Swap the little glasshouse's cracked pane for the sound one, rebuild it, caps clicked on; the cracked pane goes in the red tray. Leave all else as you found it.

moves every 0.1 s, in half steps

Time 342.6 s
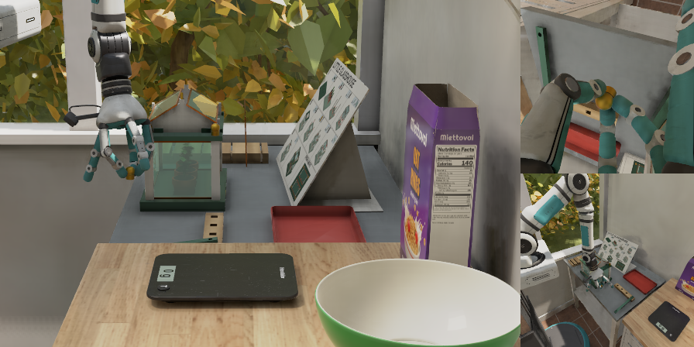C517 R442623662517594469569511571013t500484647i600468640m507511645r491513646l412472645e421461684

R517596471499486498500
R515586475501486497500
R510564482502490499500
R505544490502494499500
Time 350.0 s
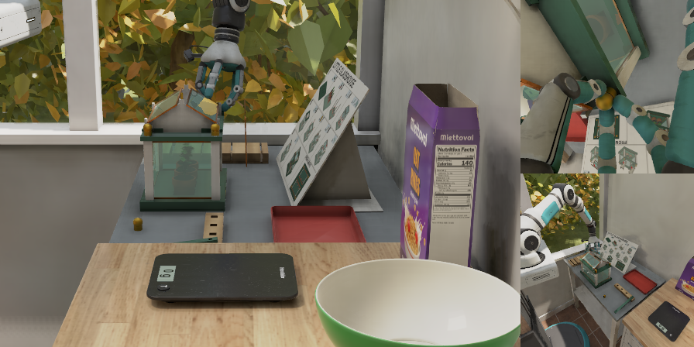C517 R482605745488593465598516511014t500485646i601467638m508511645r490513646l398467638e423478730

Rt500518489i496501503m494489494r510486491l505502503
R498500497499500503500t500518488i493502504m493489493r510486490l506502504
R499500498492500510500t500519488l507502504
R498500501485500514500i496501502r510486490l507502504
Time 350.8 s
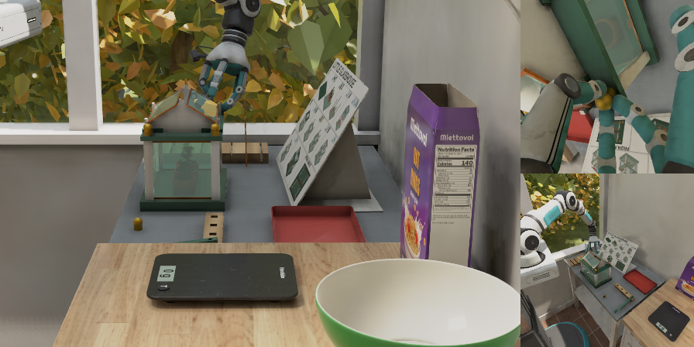C517 R483604745480588457596526509013t500485646i590471644m507510645r491512646l410471645e426487733

R493490493517500482500t499518489i499500501m495491495l501500500
R494488494515500486500
R496490498509500492500
Rt499517489r508485490
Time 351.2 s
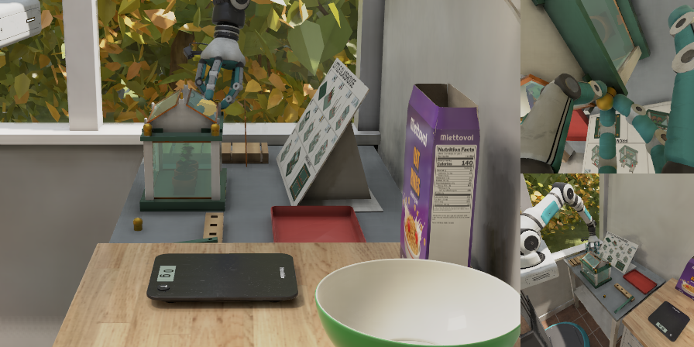C517 R482603745488593465598517511013t500486646i590471645m508510645r491513646l411471645e423477730

Rt499516490m494492495
Rr507485490
hold
R498494497
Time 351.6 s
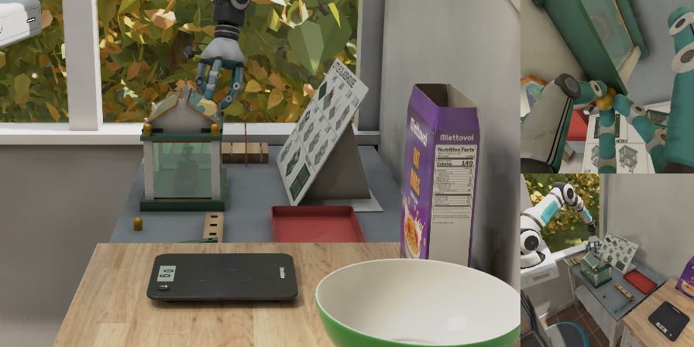C517 R482603745488593465598517511013t500486646i589471645m508511645r491513646l411471645e422477730

R499478503
R501460506
R509450499
R518446484
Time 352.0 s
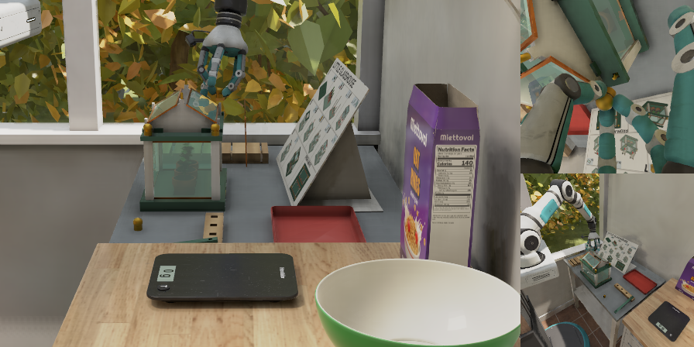C517 R484595745488593465598517511013t500486646i589471645m508511645r491513646l411471645e421474729

R527450453
R535456423t499516490m495493495
R533464405502500499500
R526470397
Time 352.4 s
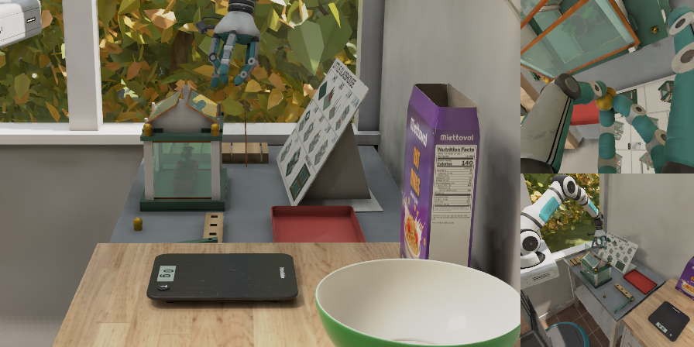C517 R492586728488593466598516511013t500486646i589471645m508511645r490513646l411471645e422469720

R514480393
R506490391
R503494390502500499500
R501496390t499516490m494493496r508484489
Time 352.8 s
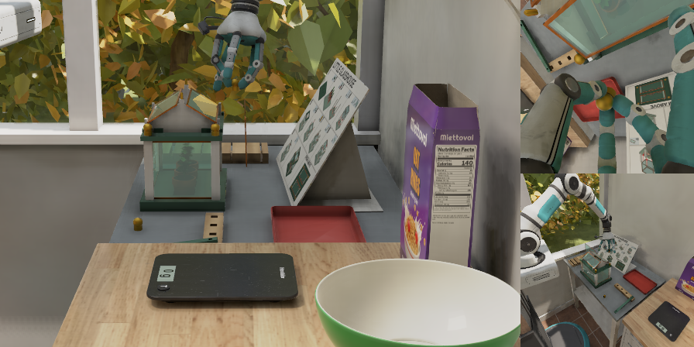C517 R494584707488594467598516511013t500486646i589471645m508511645r490513646l411471645e422464708

R498496389
R498498389
R499500391
R499504391502500499500
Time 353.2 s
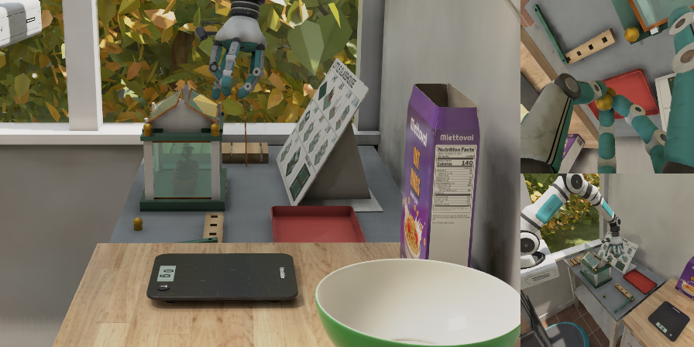C517 R494584680488594467598516511013t500486646i589471645m507511645r490512646l411471645e422461697

R495516393t499516490m496493496
R491532398
R488554411t499515491r508485490
R484570423502500499500
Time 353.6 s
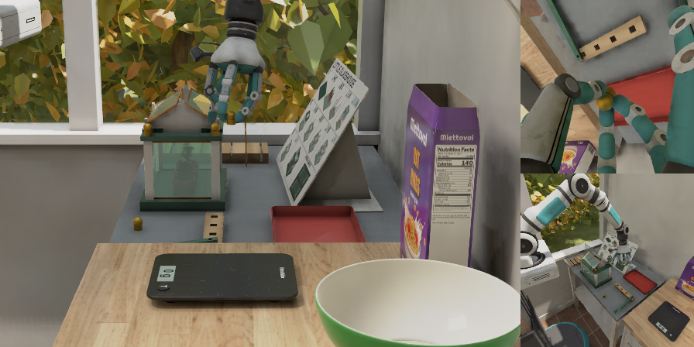C517 R493592660488594468598516511013t500485646i589471645m507511645r490512646l411471645e424464686

R480584440
R479594454t499515491m496494497
R478600464
R477600467501500497500
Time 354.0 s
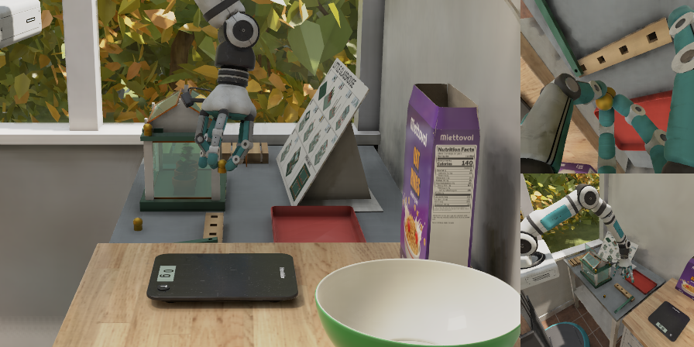C517 R488616648488594469598516511013t500485646i589471645m508511646r490512646l411471645e431476679

R479596469
R480590470
R485572479t499514491m496495497
R490550487t499514492
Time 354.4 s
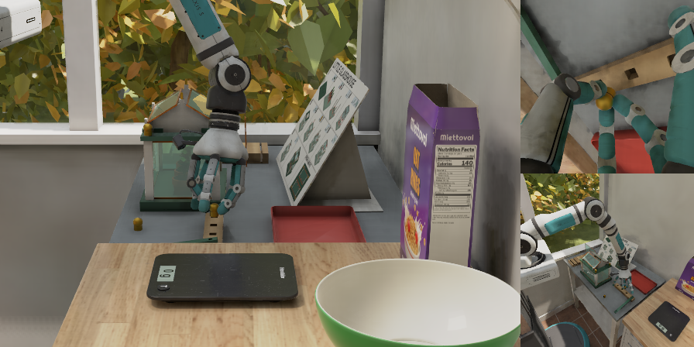C517 R485634643489595470598515511013t500485646i589471645m507511646r490512646l411471645e435489674

R494534494t499514492m497495497
R496526498502498499500t499514491
R498516501t499514491
Rt499514491m497496497
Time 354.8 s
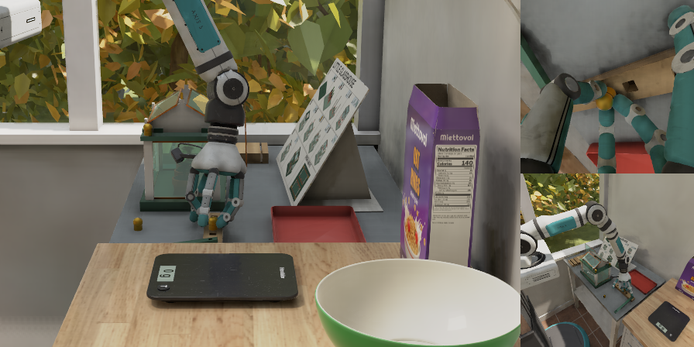C517 R484639643490595470598515512013t500485646i589471645m508511646r490512646l411471645e437494673

Rt499514492
Rt499515491m496495497r508485489
Rt499512493m497496498r507488492
R499498498t500504498m499499500r502496498
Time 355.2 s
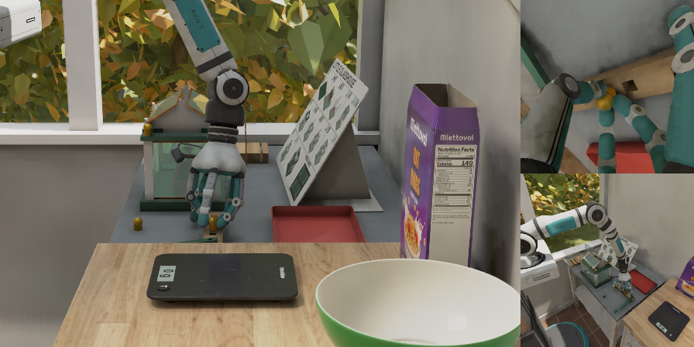C517 R485639643490595470598514512013t500485646i589471645m508511646r490512646l411471645e437494673

R499500498t500499500m501500500r500500501
Rr499500500
Rt500499499m501501499r500500499
R497498499m501501500r499501499
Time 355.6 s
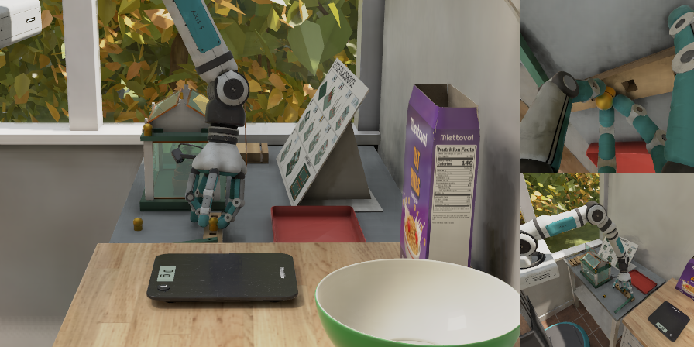C517 R485640643490595470598514512017t500483646i589471645m509512646r489514646l411471645e437494673

Rt500498499m502503500r498502499
Rt500497500r498503500
hold
R498490501t500499500i502500499m501502500r500501500l498500499
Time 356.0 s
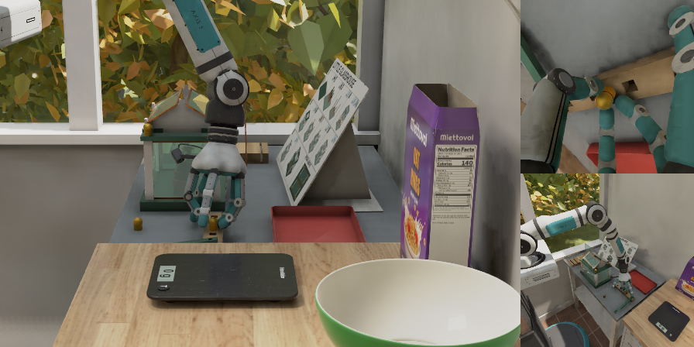C517 R485639643490595470598514512023t500480646i589471645m510514646r487516646l411471645e437494673

R499478503
R501458509502502499500t500500501i511496494m502502500l489497494
R501440518505504501500t500499501i515495491m502502501r500500501l484495491
R500422523514506501500i515495490r500501501
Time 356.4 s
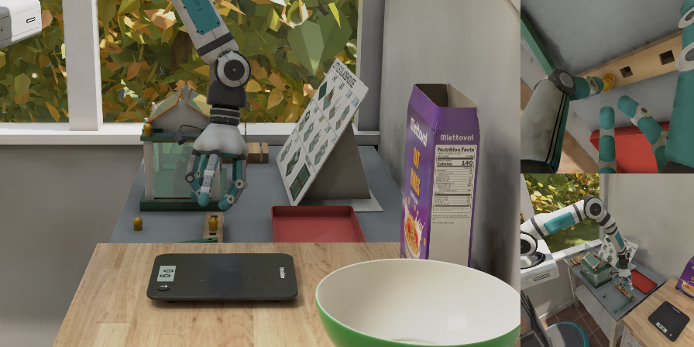C517 R485629646489596473598514511025t500480646i601467639m512516646r488517646l399467639e435487674

R498410527523510503500i512496491l489496492
R498402527527512502500t500499500i509497492l492497493
R498402527529512501500
R499406529530512503500i504499496m500501500l495498496
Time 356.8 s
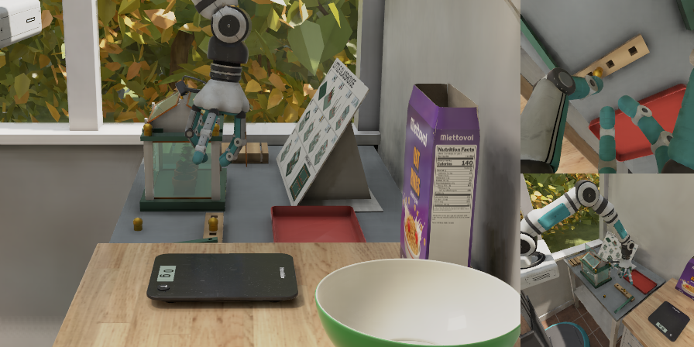C517 R485608653487599494599513505026t500479646i611464631m512517646r488517647l389464631e427472673

R497412534530514503500
R499432552530514503500
R498456569530512503500
R498480585527512502500l499500499
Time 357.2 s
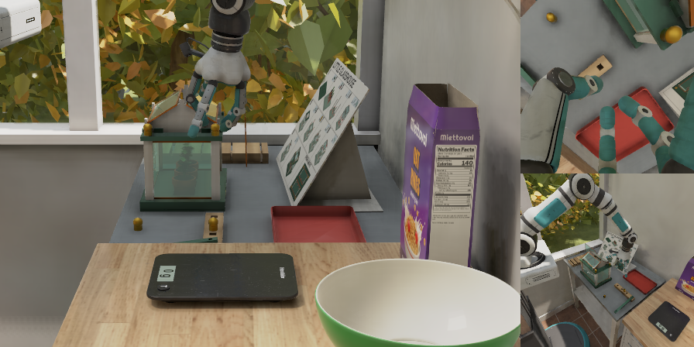C517 R485596664486598514599514499026t500479646i612464629m512517646r488517647l389464630e422464674

R497494591527512502500
R495498585527512502500
R496502570522510501500l498499498
R496512547514506501500
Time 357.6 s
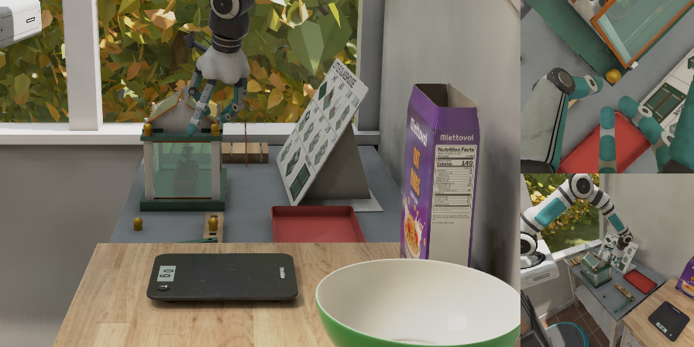C517 R485595683487594532598516493026t500479646i612464629m512517646r488517647l389464631e423464677

R494522525
R495516508l499500499
hold
hold
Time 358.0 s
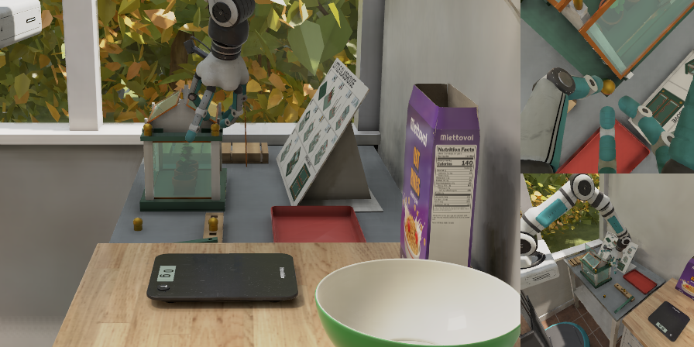C517 R484598687487593535598517493026t500479646i612464629m512517646r488517647l388464630e424466678

R495508503t500501500m499499500r501498500
R493518507t500504500m498496500r503496500
R493520507
R496516505t500504500m497496500r502496500
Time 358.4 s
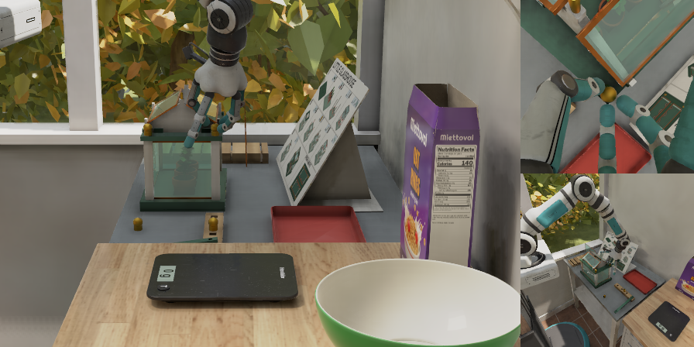C517 R483602688486593535598517493019t500482646i612464629m511515647r490514647l389464631e425467678

R495510503t500502499i500500501m499498499r502497499
R497506502t500503499i498500502m498498499r502497499l501500501
R496506500i496501504m498497499l502501502
R497508499i494502505m498498499r502498499l503501503
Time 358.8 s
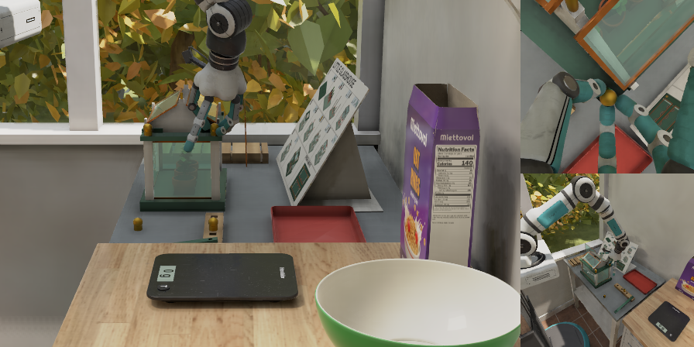C517 R483604689487593535598517493016t500484646i611464631m510514647r491512647l390464632e426468678

R498508501i494502505
R498506501i494502505l503501502
Rt500503499i494502504r500499500
hold
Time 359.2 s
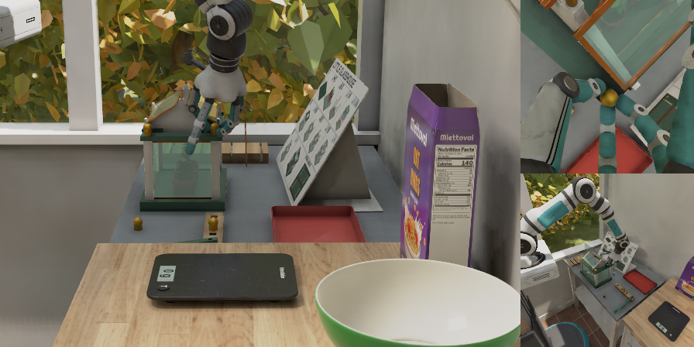C517 R483605689487593535598517493015t500483646i603466637m510513646r493511645l394466635e426469678

Ri497501502m498498499r498501501l504501503
hold
Rt500505497m498496498r499500500
Rt500510494i499500501m495492495r502496498l503501502
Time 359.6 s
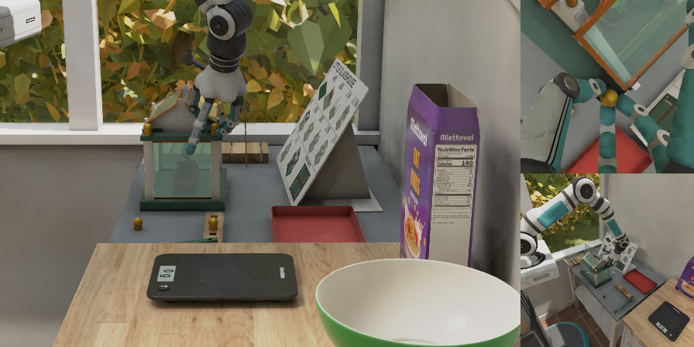C517 R483605689487593535598517493015t500484646i602467638m510513646r492511645l397467637e426469678

Rt500515491i496501503m492488492r505492495l504501503
R497502499t500517490i494502504m491487491r506490494l506502504
R497502499501500502500t500518489i494502504m490486490r507489493l506502504
R498500497507500507500i494502503m490485489
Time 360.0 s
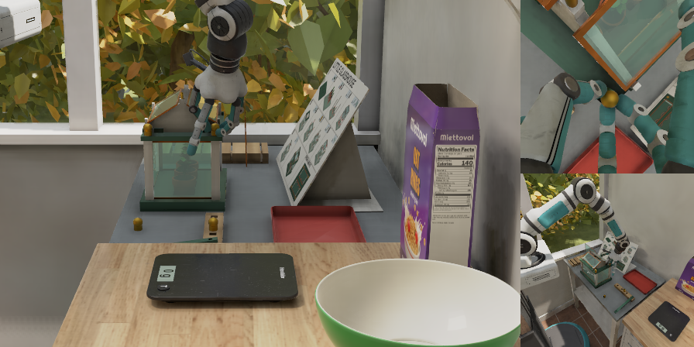C517 R483605689486592536598518493013t500485645i596469642m510513646r493510645l403468641e427469678

R500500496516500514500i495502503l504501502
R501500495518500517500i496502502l503501502
R500498493515500517500i496502502m490486490r506491494l503501502
R496496498502500503500t501519488r506491495l503501502
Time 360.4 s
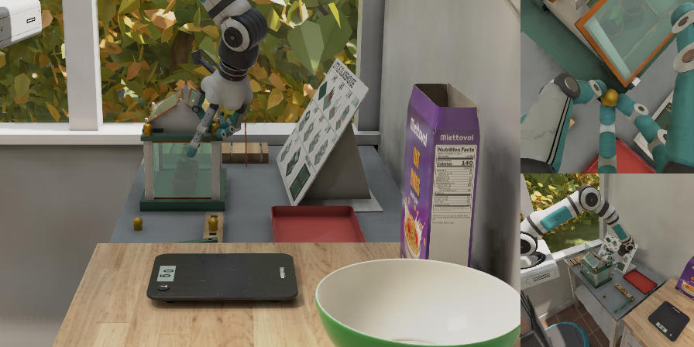C517 R484605688476586545596529495012t500485646i591471644m510512646r493509644l406469643e430476675

R494492501490500487500t501513492i497501501m492490493r502496498l502501501
R493488504484500482500
R493490504486500485500t501512493
R496494500492500491500t501512493m494489493
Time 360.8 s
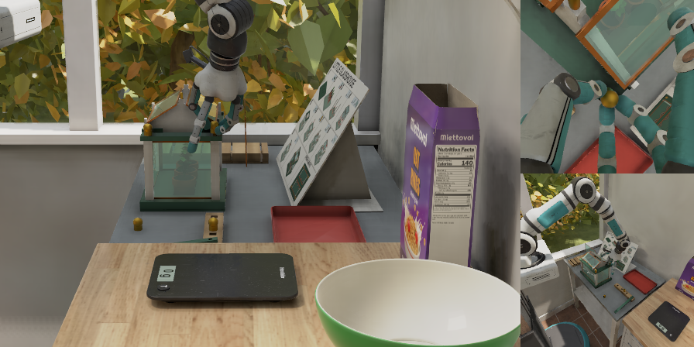C517 R483603689486592536598517493013t500485645i589472645m509513646r492510645l408470644e426469678

R499496498
hold
hold
R497498499
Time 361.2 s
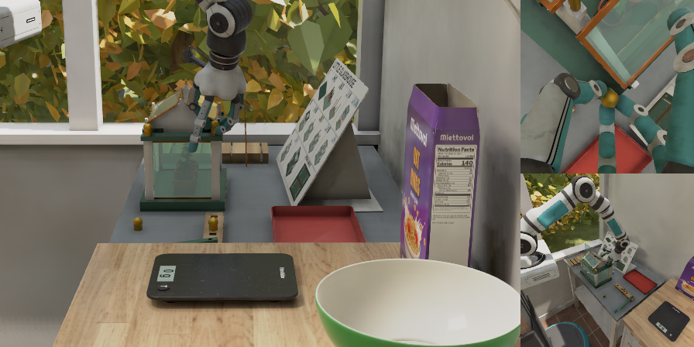C517 R483603688487593535598517493013t500485645i589472645m509513646r492510645l408470644e426468678

hold
R497496499
R499478494t501512493m494488493r504496498l501500500
R500460488
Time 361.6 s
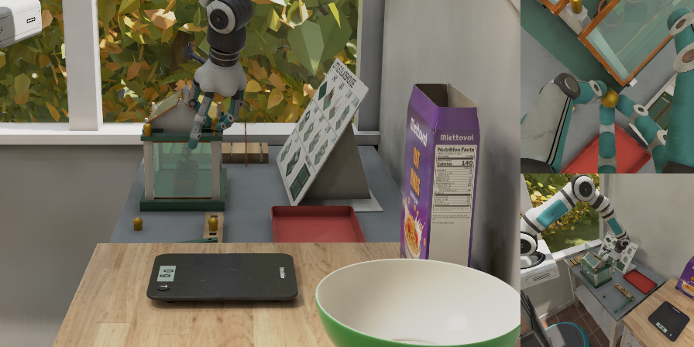C517 R484600688487593535598517493013t500485645i589472645m510513646r492511645l409470644e425467678

R502456480
R503464470t501512493l502501501
R502478442498500501500
R500494420497500499500t501511493
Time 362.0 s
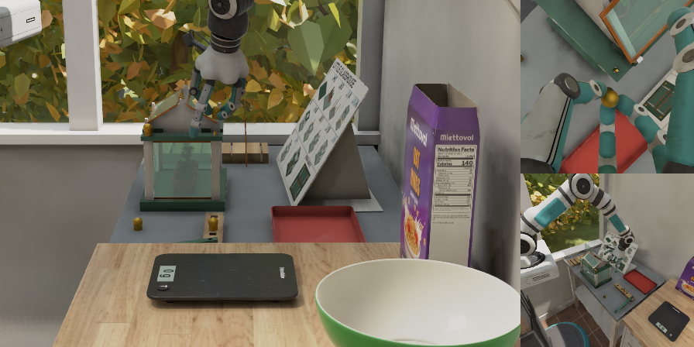C517 R484594681487593535598517493013t500485645i589472645m510513646r493511646l410471645e422464675

R497510410497500499500
R498526412497500499500
R497556434497500499500
R497584457496500498500t501512493m493487492r504496497
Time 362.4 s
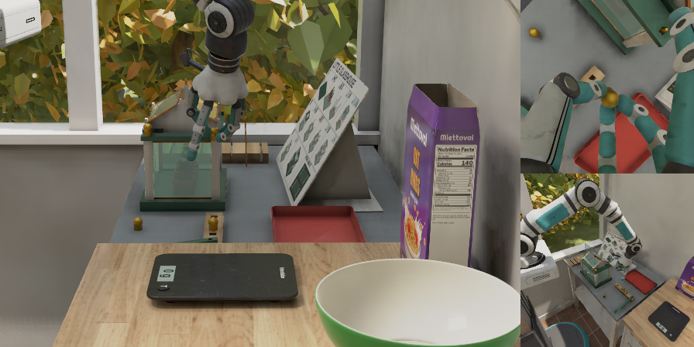C517 R484604662487593533598516492013t500485645i589472645m510513646r493511646l411471645e424470666

R496600470t501514492m492486491r505494496
R497602472496500498500t501516490m491484489r506493494
R497602472496500498500t501517490m490484489r506492495
R496594474496500498500t501516490
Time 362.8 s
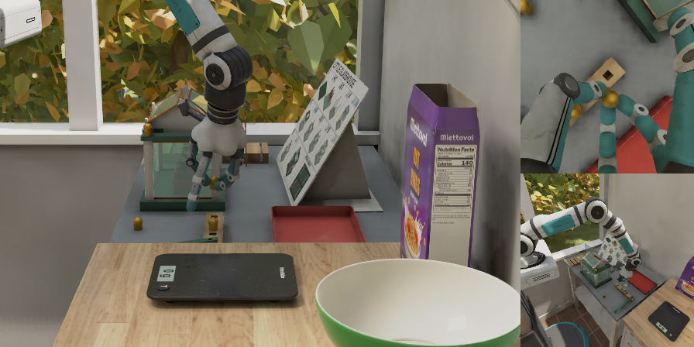C517 R484627655488594531599515492013t500486645i589472645m510513646r493510645l411471645e430487660

R497572483t501517489m489484488
R498550489t501516489
R498536497t501516490
R497528499497500499500t501516490
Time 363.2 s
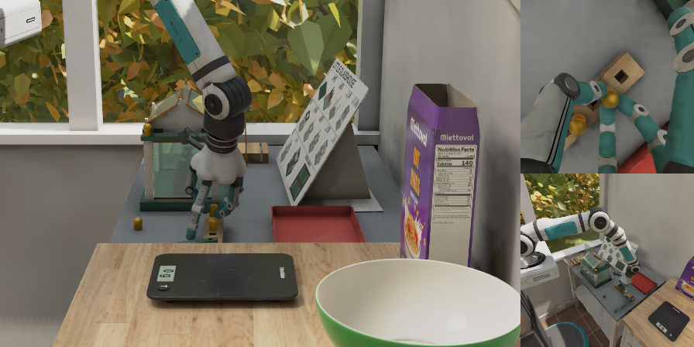C517 R484637653488594531599515492013t500486645i589472645m510513646r493511646l411471645e433498658

R498514501t501513492m491485490r505495496
Rt501511494m492487491r503497498
Rt501511494
Rt501511494
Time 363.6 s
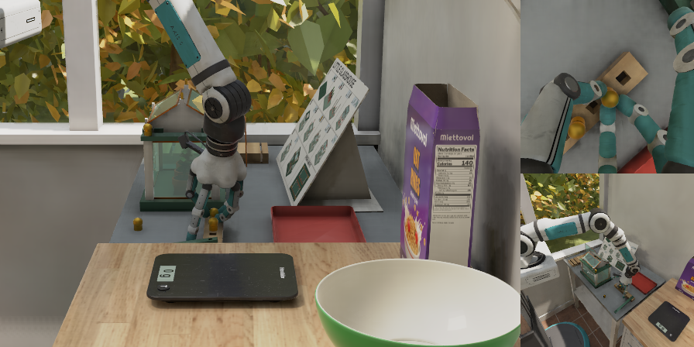C517 R484639653488595530599514492013t500485645i589472645m510513646r493511646l411471645e433499658

Rt501511493
Rt501512493
Rt501512493
R498498501t501512493m491486491
Rt502512493
Rt502512492m491486490
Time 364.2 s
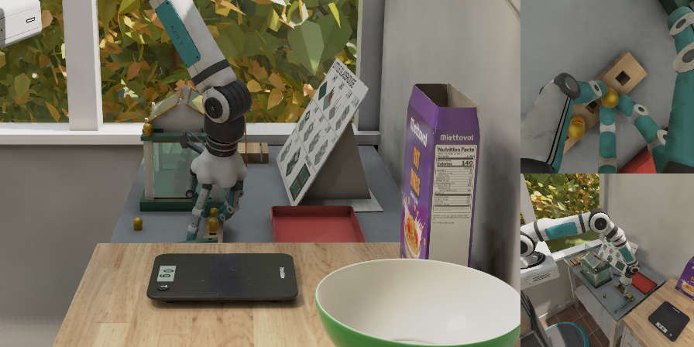C517 R484639653488595530599514492013t500486645i589472645m510513646r493511646l411471645e433499658

Rt502513492r503496497
Rt502513492
Rt501506497m495492496r502498499
R498500501t500500501m501500500r501500500
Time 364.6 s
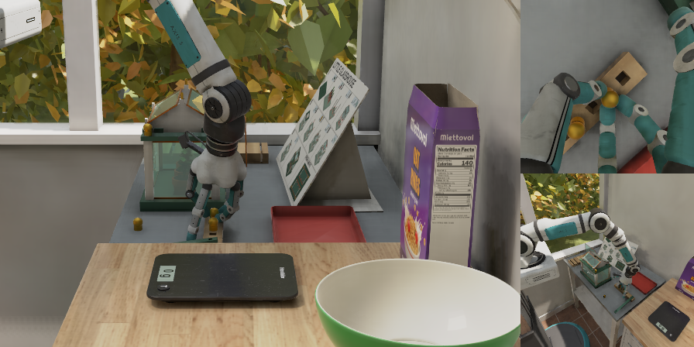C517 R484639653488595530599514492013t500486645i589472645m510513646r492511645l411471645e433499658

Rt500499500r500501500
Rm501500500
Rt500500499m500501500r499501500
Rt500499499i502499499m500501499r499502500l498499499
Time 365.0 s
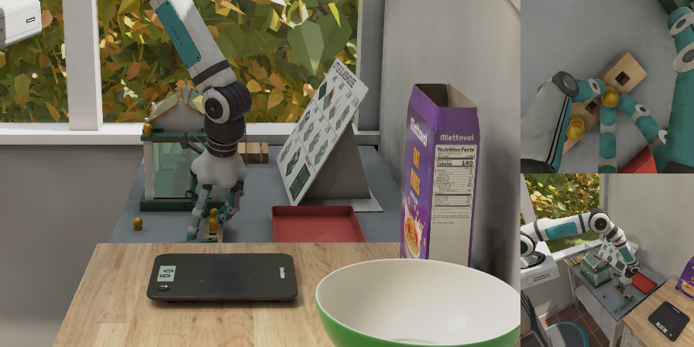C517 R484640653488595530599514492017t500484646i589472645m511515647r492512646l411471645e433499658

Rt500497499m502503499r497503500
Rt500496500r498503500
R499494498t500498500m501502500
R499486498
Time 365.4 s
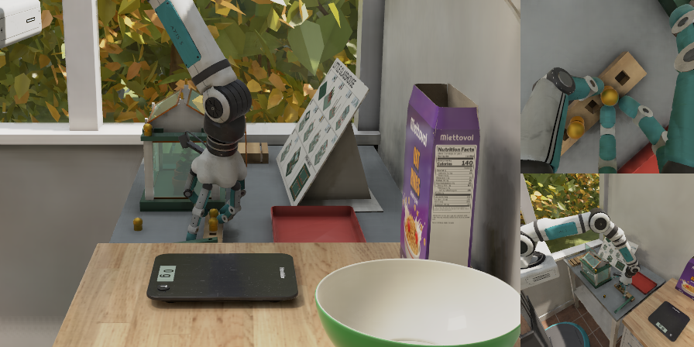C517 R484639653488595530599514492023t500480645i590471644m513517646r490515646l409470645e433499658

R497468495t500500501i508497496r498502501l492497495
R495448491502502499500t500499501i515495491l487496492
R485430498i516495490l485495490
R465420512504504500500t500499501i514496490l487496491
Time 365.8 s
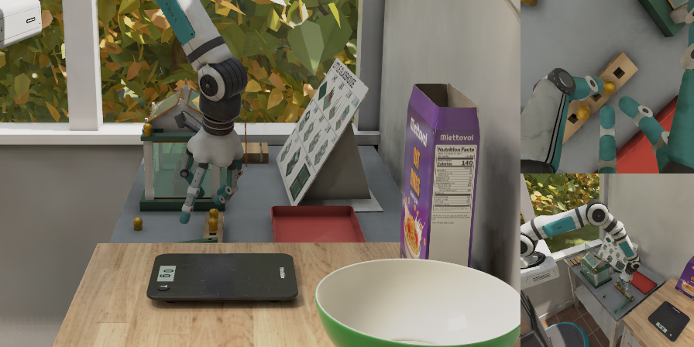C517 R482627653490595531599514491025t500480646i604466636m512517646r489516646l397466637e431490658

R454412521504504500500i509497492r499501500l490497492
R451408523504504500500t500499500i506498495l493498494
R449408524504504500500
R448410527506504499500i502499498
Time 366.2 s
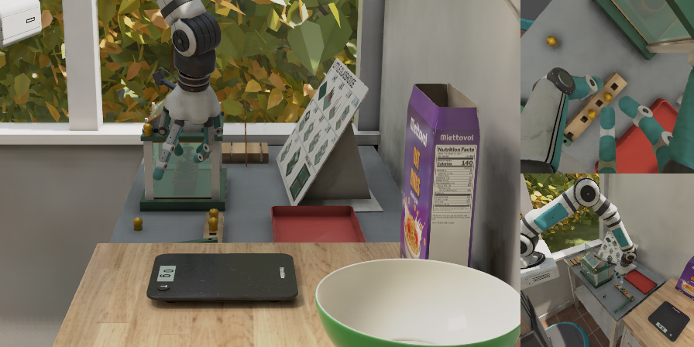C517 R471607658492594534598513488026t500479646i612464630m512517646r488517646l388464630e421469661

R443422533506504499500
R434440545506506499500
R429462560504506500500i501500499
R429484571505504501500
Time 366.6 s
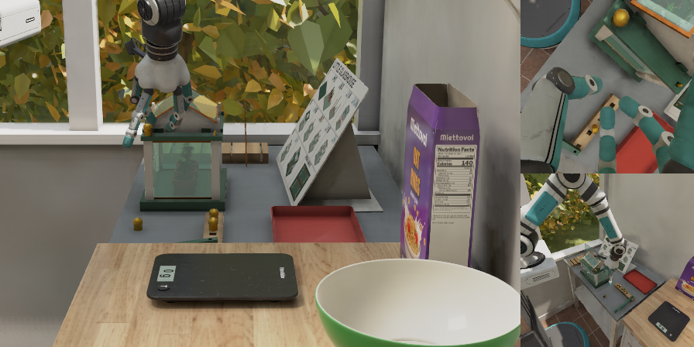C517 R459596668495593537598512484027t500479646i612464629m512517646r488517646l388464630e409453667

R441496576507504500500
R458498573506504499500
R473504559
R486518539
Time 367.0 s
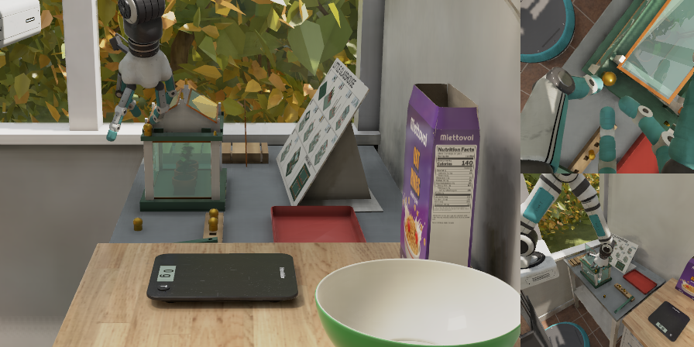C517 R449596684496592540598512482027t500479646i613464629m512517646r488517646l388464630e406448673

R495520519
hold
hold
hold
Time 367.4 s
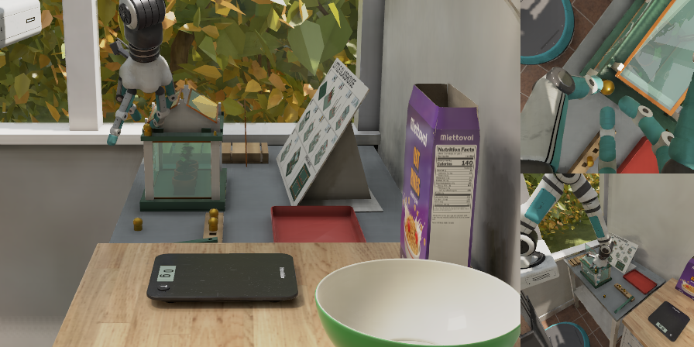C517 R449598686496591540598512482027t500479646i613464629m512517646r488517646l388464630e408450674

R497498499
R497504502t500503500m499498500r502498500
R494514506t500504500m498497500r502496500
R494518506
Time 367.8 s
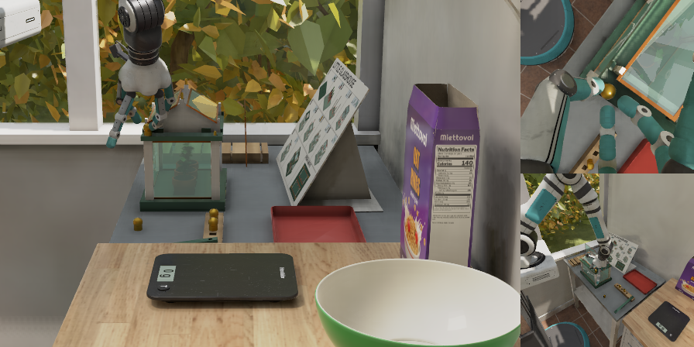C517 R448601687496591540598512482022t500481646i613464629m511516646r489515647l388464630e409451674

R497518507t500504500m498497500r502497500
R497514507t500501499i500500501m499499499r501499499
R498510504t500503499i497501503m499498499r502498499l504501503
R497506502t500499500i500500501m500501500r500501500l499500500
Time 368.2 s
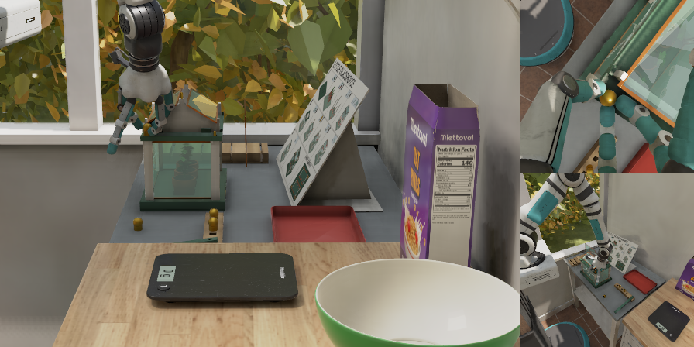C517 R448604688496591540598512482018t500484646i612464630m510514646r490513646l389464631e411453674

R497506499t500502499i498500502m499498499r501498499l501500501
R497506499i496501504l503501503
R498506501i495502505l506502505
R498506501i496501503r500499500l506502505
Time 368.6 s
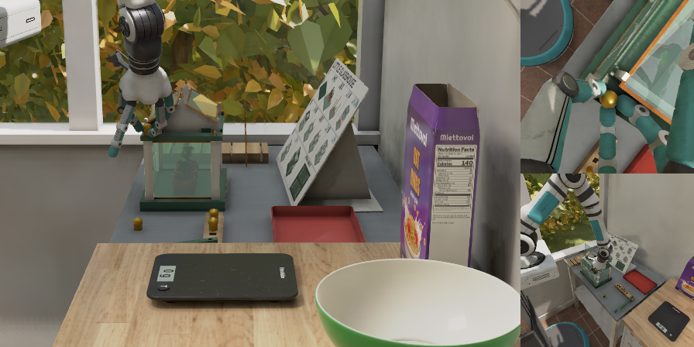C517 R448605688496591540598512482016t500484646i608465633m510514646r492512644l392465634e412454674

Rt500502499r499500501l506502504
Rt500503499i499500500r498501502l505501503
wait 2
Rt500509495m495494496r501497499
Rt500518489i504499497m490487491r505490494l501501502
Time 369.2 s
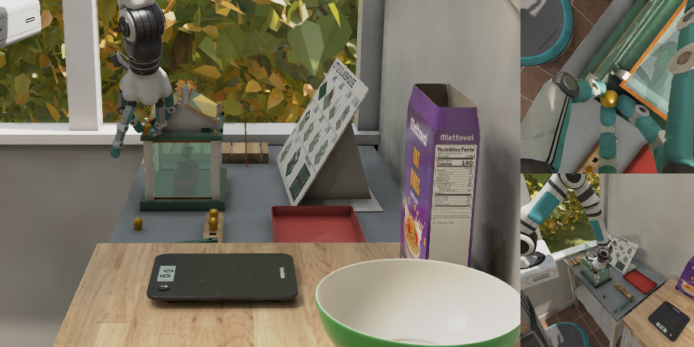C517 R448605688496591540598512482015t500484646i602467638m510513645r493511644l398467637e413454674

Rt500525482i502500499m487482486r510484489l503501502
Ri500501500m487482486l506502504
R497500499505500504500i498501501l506502504
R499500498512500512500i497501502m487482486l507502504
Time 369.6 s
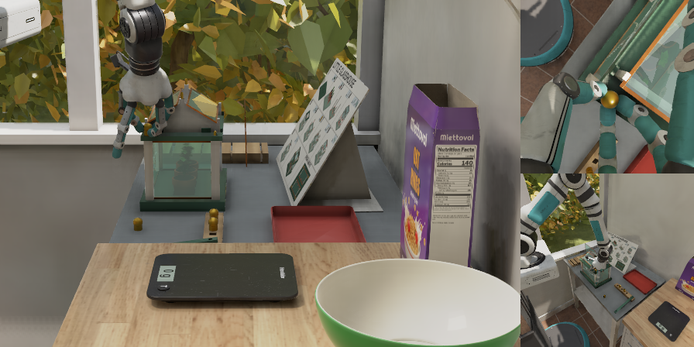C517 R448605688495591541598513482012t500486645i602467638m509512645r493510644l403468641e413454673

R500500496518500517500t500522485i495501503m488483488r508486491l507502504
R499498494519500519500t500523484i494502504m487483487
R498496497509500511500t500524483m486482486r508485490l504502502
R497496502493500493500i496501502m486481485l503501501
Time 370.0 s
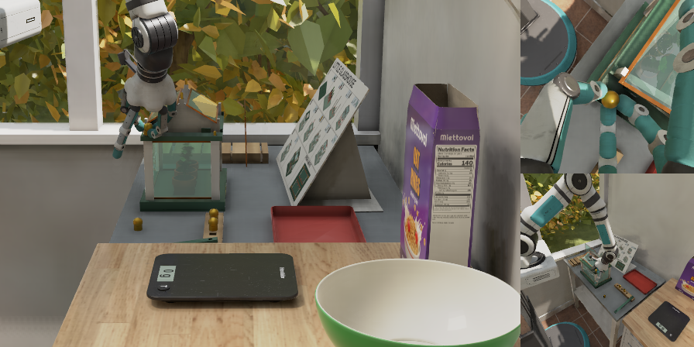C517 R449605687486585550595525484012t500486645i597469642m510513645r494510644l409470644e416459670

R493492504485500483500t501521486m487483487r507487492
R492488502485500483500t501516490i497501501m491487491r504492495l502501501
R496492500488500488500t501515491i497501502
R497496499494500494500t501515491i496501502
